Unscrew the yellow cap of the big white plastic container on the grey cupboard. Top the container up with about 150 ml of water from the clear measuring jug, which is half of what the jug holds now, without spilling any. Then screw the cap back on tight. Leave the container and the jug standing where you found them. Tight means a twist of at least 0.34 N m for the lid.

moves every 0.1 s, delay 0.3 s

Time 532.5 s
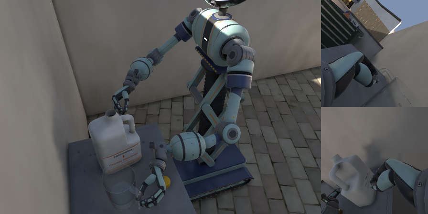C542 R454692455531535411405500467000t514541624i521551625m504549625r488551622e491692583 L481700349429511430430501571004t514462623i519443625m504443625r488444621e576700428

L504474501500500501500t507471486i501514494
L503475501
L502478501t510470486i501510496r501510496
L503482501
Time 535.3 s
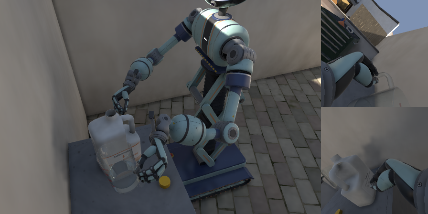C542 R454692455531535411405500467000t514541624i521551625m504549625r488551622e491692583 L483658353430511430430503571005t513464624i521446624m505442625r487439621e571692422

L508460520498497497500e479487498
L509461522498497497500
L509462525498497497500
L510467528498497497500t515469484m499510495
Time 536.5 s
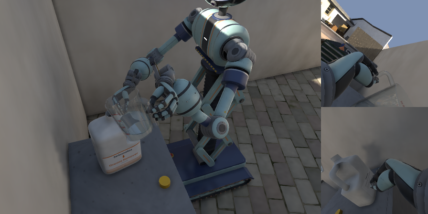C542 R454692455531535411405500467000t514541624i521551625m504549625r488551622e491692583 L493624383442515420424525560005t514463624i521445624m503442624r487441621e557684422

Le492503507
L503498501
hold
hold
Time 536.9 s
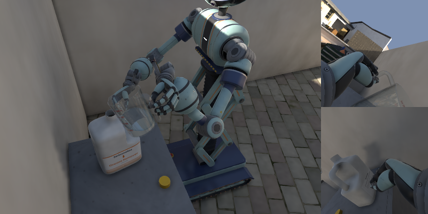C542 R454692455531535411405500467000t514541624i521551625m504549625r488551622e491692583 L494624386443515419424527559005t515463624i521445624m503443624r487441620e555687425

L501498501e493502506
L501498501500500500500e491504509
L501499502499500499500e492505510
L501499502499500498500e493505509
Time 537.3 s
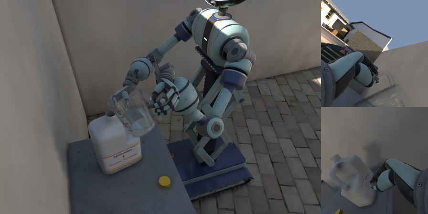C542 R454692455531535411405500467000t514541624i521551625m504549625r488551622e491692583 L494624386443515419424527559005t515463624i521445624m503443624r487442620e554687426

L500499502498500497500e495503505
L500499502498500497500e497501502
L499499502497500496500
L499499502497501495500
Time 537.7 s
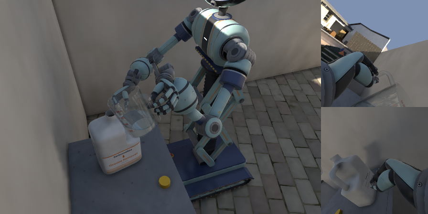C542 R454692455531535411405500467000t514541624i521551625m504549625r488551622e491692583 L493624386444515419425532558005t515463624i521445624m503443624r487442620e554689428

L499500503497501494500
L498500503496501494500
L498500503495501493500
L498501503495500493500i499512496m502509496r501503499
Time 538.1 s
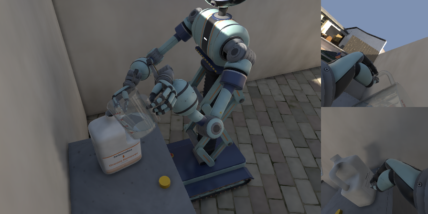C542 R454692455531535411405500467000t514541624i521551625m504549625r488551622e491692583 L492625387444517419429542557005t515463624i521445624m503443624r487442620e556689427

L498501503496500493500
L497500503496501493500
L498500503495501493500
L498500503495501493500
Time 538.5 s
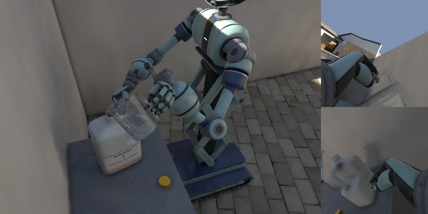C542 R454692455531535411405500467000t514541624i521551625m504549625r488551622e491692583 L490626388446517418435554554005t516463624i521444625m504443624r488442620e559689425

L498500503496501493500t512470485i498513494
L498500503496500493500
L498500503496500493500
L499500503496501494500
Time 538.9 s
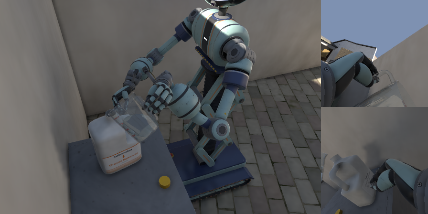C542 R454692455531535411405500467000t514541624i521551625m504549625r488551622e491692583 L488627389447517417443565550004t517463624i521444625m505443624r488443620e562689423

L500500503497501495500
L500499502498500496500e497496498
L500499501498500497500
L500499501498500498500
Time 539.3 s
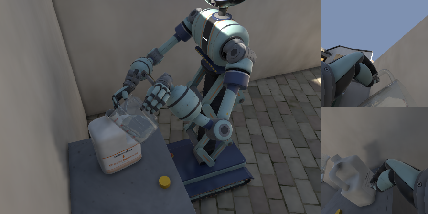C542 R454692455531535411405500467000t514541624i521551625m504549625r488551622e491692583 L486628390448518417451574546004t517463624i520444625m505443624r488443620e564688422

L501499502499500498500t510470485
L501498502
hold
Lt509470485r500500501
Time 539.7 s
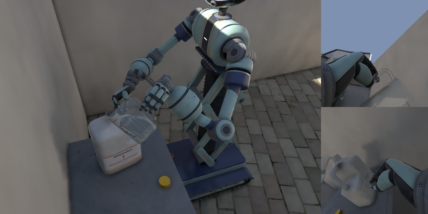C542 R454692455531535411405500467000t514541624i521551625m504549625r488551622e491692583 L486628390449518416454577544004t518463624i520443625m505444624r488444620e565687420

hold
hold
Lt508471485r500502499
hold
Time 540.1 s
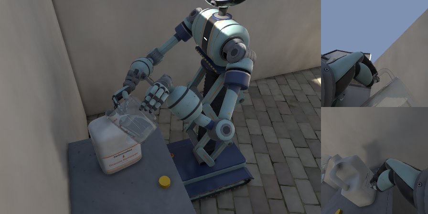C542 R454692455531535411405500467000t514541624i521551625m504549625r488551622e491692583 L485628390449518416455577544004t517462624i520443625m505444624r488444620e565687420

hold
hold
hold
Lt507471486
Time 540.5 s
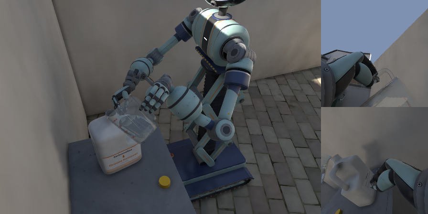C542 R454692455531535411405500467000t514541624i521551625m504549625r488551622e491692583 L485628390449518416454577544004t517462623i520443625m505444624r488445620e565687420

hold
hold
hold
hold
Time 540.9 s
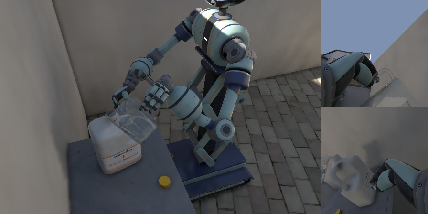C542 R454692455531535411405500467000t514541624i521551625m504549625r488551622e491692583 L485628390449518416454577544004t517462624i520443625m505444624r488445620e565687420

hold
hold
L502498502
L502497503501500502500
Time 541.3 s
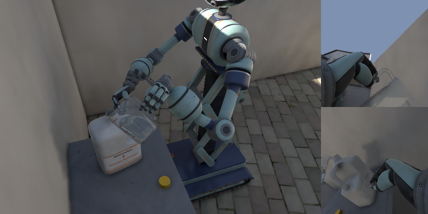C542 R454692455531535411405500467000t514541624i521551625m504549625r488551622e491692583 L485628390449518416454577544004t517462624i520443625m505444624r488445620e565687420

L502496503t506471486r500502499
L503496503501500502500
L503496503501500502500
L503496502501500502500
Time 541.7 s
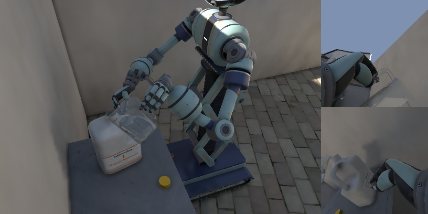C542 R454692455531535411405500467000t514541624i521551625m504549625r488551622e491692583 L485627390448518416453576545004t516463624i520443625m505444624r488445620e564687421

L503497502
hold
L502498501500500500500
L502499501499500498500
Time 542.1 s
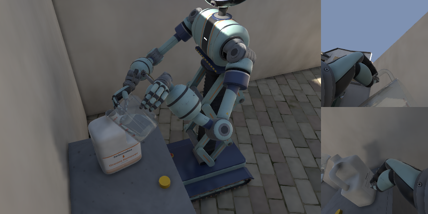C542 R454692455531535411405500467000t514541624i521551625m504549625r488551622e491692583 L486627391448518416452575546004t516463624i520444625m505444624r488444620e563687421

L502499501498500497500
L502499501498500497500
L502499502498500497500
L502500502498500497500t506471486
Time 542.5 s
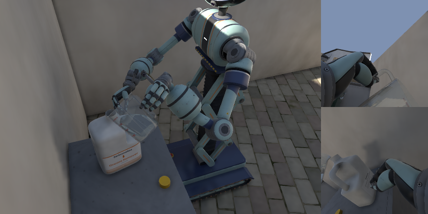C542 R454692455531535411405500467000t514541624i521551625m504549625r488551622e491692583 L485627391449518416454577544004t516463624i520443625m505444624r488444620e564687421

L501500501498500497500
L501499501498500498500
L501499502499500498500t505472487i501515494
hold
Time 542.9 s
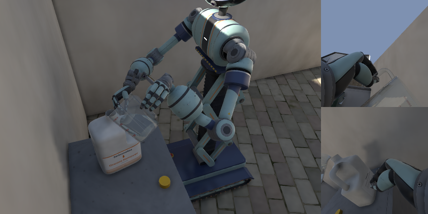C542 R454692455531535411405500467000t514541624i521551625m504549625r488551622e491692583 L486627391450517415458581542004t516462624i520443625m505444624r488445620e566687420

L501499501
hold
hold
Lt503473487r500502499
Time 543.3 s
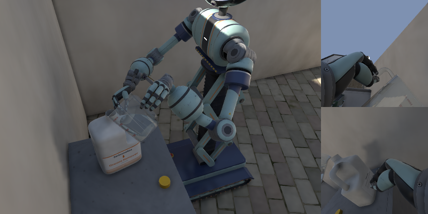C542 R454692455531535411405500467000t514541624i521551625m504549625r488551622e491692583 L486627391450517415460582541004t517462624i522442625m505444624r488446620e566686419

hold
hold
hold
hold
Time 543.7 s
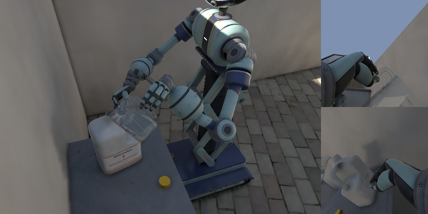C542 R454692455531535411405500467000t514541624i521551625m504549625r488551622e491692583 L486627391450518415460582541004t517462624i522442625m505444624r488446619e566686419

hold
L500498502499500499500t502473487
L499496503498500498500
L498495503498500496500
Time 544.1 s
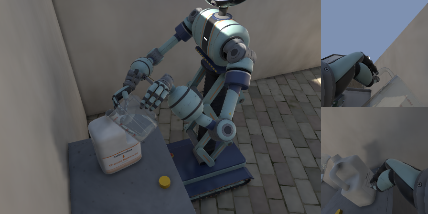C542 R454692455531535411405500467000t514541624i521551625m504549625r488551622e491692583 L486627391450518415460582541004t517462624i522442625m505444624r488446619e566686419

L497494503498500495500
L497494504497500496500
L497495504497500496500
L498496503498501496500t501473487m500507496r501502499
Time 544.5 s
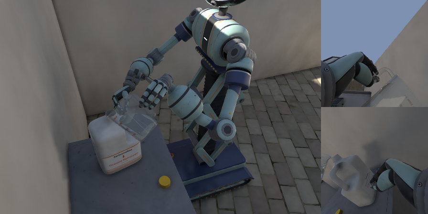C542 R454692455531535411405500467000t514541624i521551625m504549625r488551622e491692583 L484625392451517415464585538004t517462624i522442625m505444624r488446619e565685419

L498496503498501497500
L499497503499500498500
Ri500498499 L500497502499500498500
L500497502499500498500
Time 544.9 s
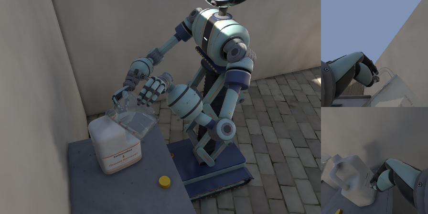C542 R454692455531535411405500467000t514541624i521551625m504549625r488551622e491692583 L483624393451517414468588535004t517462623i522442625m505444624r488446619e565684418

L500498501499500498500
L500498501t500473488i498517493m500507497r500501500
L500498502499500499500
L500497502499500498500
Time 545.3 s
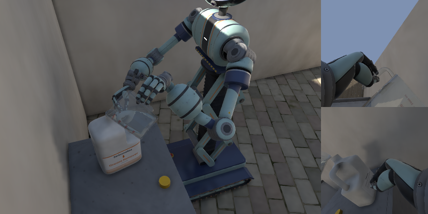C542 R454692455531535411405500467000t515541624i522551625m504549625r488551622e491692583 L482623393452517414471589534004t517462623i522442625m505444624r488446619e565683418

L500497502499500498500
L500498502499500499500e494497500
Ri499497499 L500498502499500499500
L500498502499500498500
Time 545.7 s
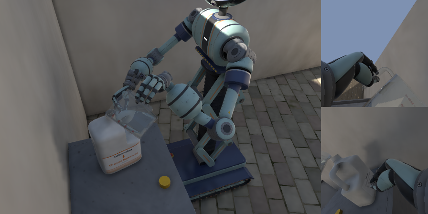C542 R454692455531535411405500467000t515541624i522551625m504549625r488551622e491692583 L482622394452517414473590533004t517462624i523442625m505444624r488446619e564683418

L500498502499500498500
L500498502499500498500
L500498501
L500498501499500498500
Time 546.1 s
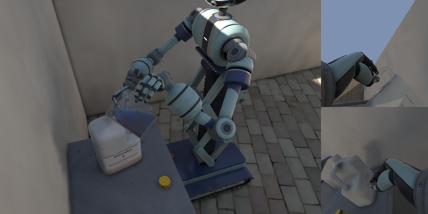C542 R454692455531535411405500467000t514541624i521551625m504549625r488551622e491692583 L481622394453517413474591532004t517462624i523442625m505444624r488446619e564682417

L500497502
Lt499474487r500502499
hold
L501499501
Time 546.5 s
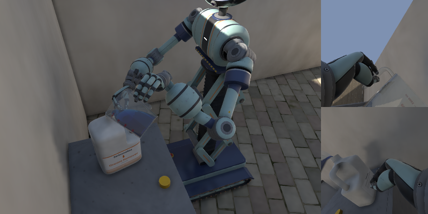C542 R454692455531535411405500467000t514541624i521551625m504549625r488551622e491692583 L481621394453517413476592531004t517462624i523442625m505444624r488446619e564681417

hold
hold
L501499501499501499500
hold
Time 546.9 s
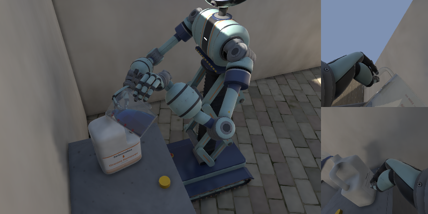C542 R454692455531535411405500467000t514541624i521551625m504549625r488551622e491692583 L481621395453517413476592531004t517462624i523442625m505444624r488447619e564681417

L501498502t498474488i497518492
L500498502500500499500
hold
L501498501499500499500
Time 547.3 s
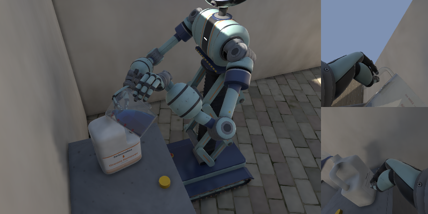C542 R454692455531535411405500467000t514541624i521551625m504549625r488551622e491692583 L480621395453516413477593530004t517462624i523442625m505444624r488447619e564681416

L501498501499500499500
L501498501
L501498502499500499500
L501498502
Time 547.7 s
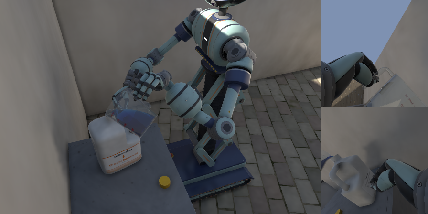C542 R454692455531535411405500467000t514541624i521551625m504549625r488551622e491692583 L480621395453516413478593529004t516462624i521442625m504444624r488447619e564681416

L501498502500500499500
L501498501500500499500
L501498501499500499500
L501498501
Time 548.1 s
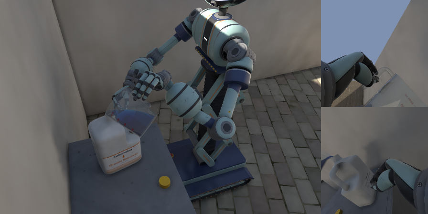C542 R454692455531535411405500467000t514541624i521551625m504549625r488551622e491692583 L480620395453516413479594529004t516462624i521442625m504444624r488447619e564680416

L501498501
L501498501500500499500
L501498502
Ri500498499 L501498502499500499500
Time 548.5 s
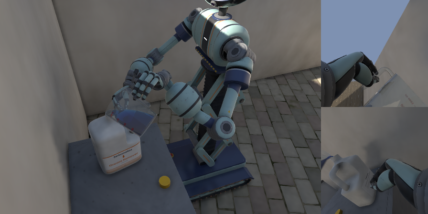C542 R454692455531535411405500467000t514541624i521551625m504549625r488551622e491692583 L479620395453516413480594528004t516462624i521442625m504444624r488447619e564680416

L501499501499500499500
L501499501t497474488
L501498501499500499500
L500498502
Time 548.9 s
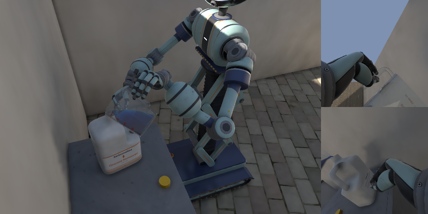C542 R454692455531535411405500467000t514541624i521551625m504549625r488551622e491692583 L479620396454516413481594527004t516462624i521442625m504444624r488447619e563680416

L501498501500500499500
L501498501500500499500
L501498501499500499500
L501498502499500499500
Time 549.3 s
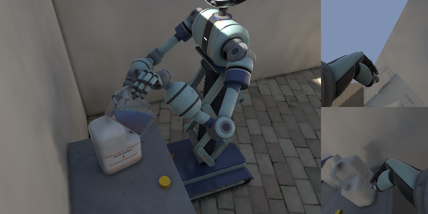C542 R454692455531535411405500467000t515541624i521552625m504549625r488551622e491692583 L479619396454516413482595527004t516462624i521442625m504444624r488447619e563680416

hold
L501498501499500499500
L500498501
Ri500497500 L501498501500500499500
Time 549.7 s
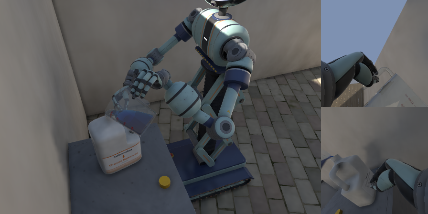C542 R454692455531535411405500467000t515541624i521552625m504549625r488551622e491692583 L478619396454516413483595526004t516462624i521442625m504444624r488447619e563680416

L501499502500500499500
L501499502499500499500
hold
L500498501499500499500
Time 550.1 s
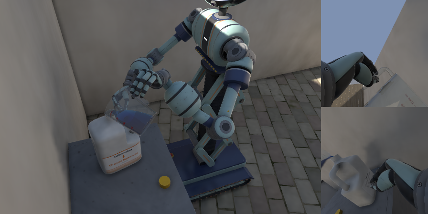C542 R454692455531535411405500467000t515541624i522551626m504549625r488551622e491692583 L478619396454516412484595525004t516462624i521442625m504444624r488447619e563679416

hold
L501498501500500499500
hold
L502499501
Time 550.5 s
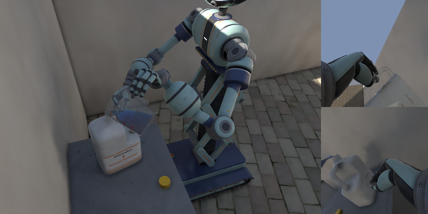C542 R454692455531535411405500467000t515541624i522551626m504549625r488551622e491692583 L478619396455515412485596524004t516462624i521442625m504444624r488447619e563679416

L503501500501500501500
L506502498502500503500
L508505497504500506500t497474488i499519491m500506497
L510507496505500508500
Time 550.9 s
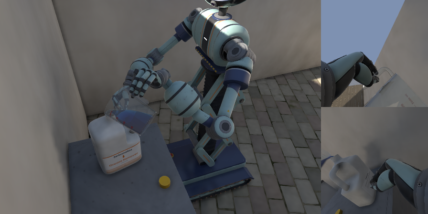C542 R454692455531535411405500467000t515541624i522551626m504549625r488551622e491692583 L478619396455516412485596525004t516462624i521442625m504444624r488447619e563679416

L511508495506500509500
L511510494506500510500e499507505
L510510495506500510500
L509509496506500508500
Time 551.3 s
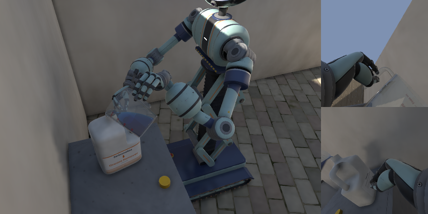C542 R454692455531535411405500467000t515541624i522551626m504549625r488551622e491692583 L481622394453517414474591532004t517463624i525443625m504444624r488447619e564682417

L507508497504500506500
L505506498503500504500
L503503499502500502500
Rt501504499i499497499
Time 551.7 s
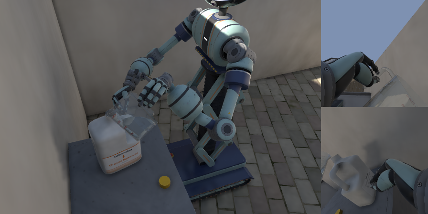C542 R454692455531535411405500467000t515541624i522551626m504549625r488551622e491692583 L485626392450517415462584539004t517463624i526443625m504444624r488447619e566685419

hold
Lt495473487i494519491
Rt501503499
hold
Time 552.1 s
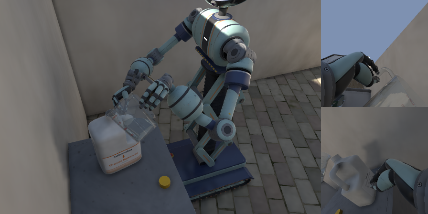C542 R454692455531535411405500467000t514541624i521551626m504549625r488551622e491692583 L485627391450518415460582541004t517463624i526443625m504444624r488447619e566686419

Ri500498499
hold
L500498502499500499500
L499496502498500497500
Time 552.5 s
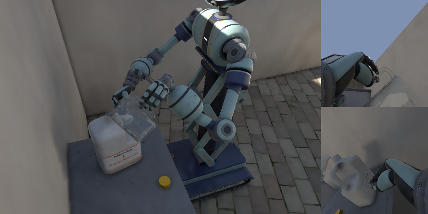C542 R454692455531535411405500467000t514541624i521550626m504549625r488551622e491692583 L485627392450518415460582541004t516463624i525443625m504444624r488447619e566686419

L497495503497500495500
L496493503496500494500
L496493504496500494500
L495492504496500493500
